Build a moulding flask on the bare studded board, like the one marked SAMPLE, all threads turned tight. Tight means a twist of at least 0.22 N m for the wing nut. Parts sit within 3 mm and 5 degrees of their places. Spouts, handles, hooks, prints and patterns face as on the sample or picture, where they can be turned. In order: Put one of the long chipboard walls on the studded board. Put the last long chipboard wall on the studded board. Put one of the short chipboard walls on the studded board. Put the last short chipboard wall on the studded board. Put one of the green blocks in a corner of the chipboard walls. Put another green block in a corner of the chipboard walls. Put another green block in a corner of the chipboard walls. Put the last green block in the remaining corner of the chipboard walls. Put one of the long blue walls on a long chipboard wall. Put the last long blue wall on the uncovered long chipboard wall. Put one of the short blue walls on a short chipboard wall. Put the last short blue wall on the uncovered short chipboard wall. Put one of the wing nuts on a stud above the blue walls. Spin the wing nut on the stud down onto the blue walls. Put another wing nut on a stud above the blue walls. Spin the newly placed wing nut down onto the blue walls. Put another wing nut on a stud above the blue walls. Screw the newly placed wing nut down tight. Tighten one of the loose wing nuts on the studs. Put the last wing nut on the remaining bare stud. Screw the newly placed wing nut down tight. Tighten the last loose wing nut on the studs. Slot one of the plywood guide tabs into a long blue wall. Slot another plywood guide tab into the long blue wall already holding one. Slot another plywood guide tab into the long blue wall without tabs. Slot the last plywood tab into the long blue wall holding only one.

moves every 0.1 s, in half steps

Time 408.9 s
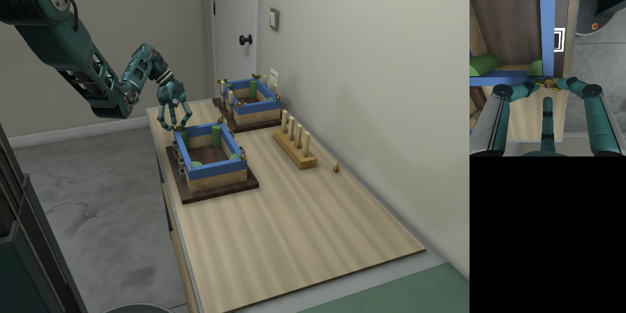C534 R447647511500600500403500523032t500477652i523513653m480511652e421596449

hold
R498498496500504500500i491495497
Ri490494497
hold
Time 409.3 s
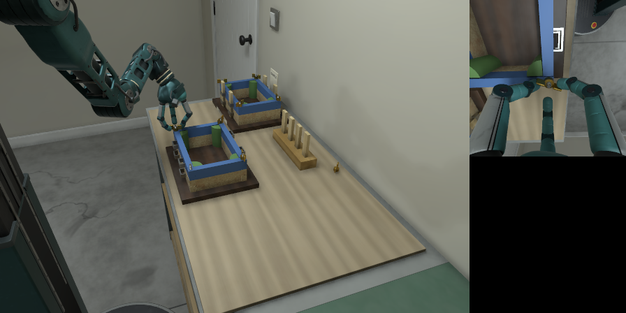C534 R447647511500600500403500524032t500477652i523513653m480511652e421595450

R498498496500504500500i489494496
R498498496500512500500i489493496
R500498497500522500500i488493496
R501498499500528500500
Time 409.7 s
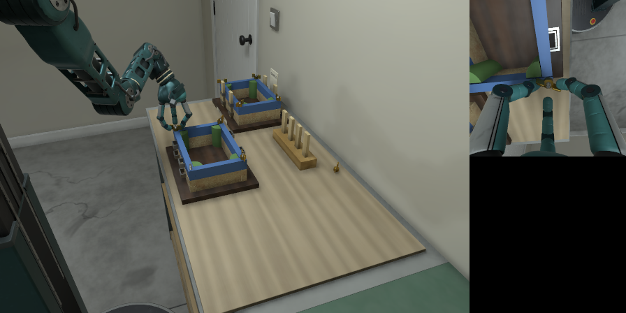C534 R447647511500600500406500534031t500476652i522513653m480511652e422594451

R501498499500528500500
R500500497500526500500i488493495
R500500497500524500500i487493494
R500500497500518500500i486492494
